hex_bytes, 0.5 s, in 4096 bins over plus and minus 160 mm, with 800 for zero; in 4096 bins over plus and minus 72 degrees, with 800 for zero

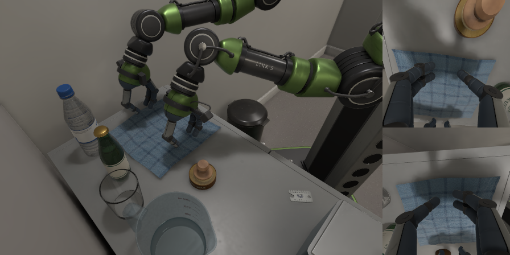R -170 468 540, 0 100 0, 69 0 72, 24, tips 0 -21 145, 12 20 146, -12 20 146. L -39 467 413, 0 100 0, -69 0 -72, 42, tips 0 30 145, 12 -29 147, -12 -29 146. Camera 517, -3 72 69, 100 4 0

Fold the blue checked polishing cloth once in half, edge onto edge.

8017FA91B800800800D018008008008008008008008008007E37FD92880180080EC418007AF80180086F80280085A801
